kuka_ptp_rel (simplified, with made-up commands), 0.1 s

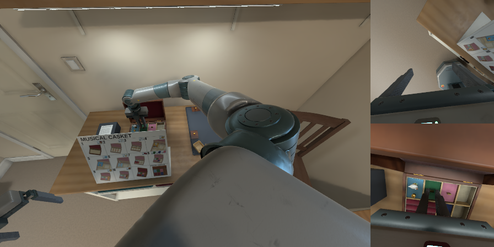R joints 64 35 -82 75 -109 77 -95, 675 -270 59, -1 0 -100, -70 -72 0, 19. L joints 115 -24 147 115 85 40 102, 530 288 190, 0 0 -100, 0 -100 0, 128. Torso joints 851. Base. Head -50 52. Camera 106 -59 769, 39 -47 -79, -77 -64 0

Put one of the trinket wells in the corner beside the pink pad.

R: PTP_REL {A1 0.05, A2 2.44, A3 0.14, A4 3.14, A5 0.36, A6 0.38, A7 0.03}
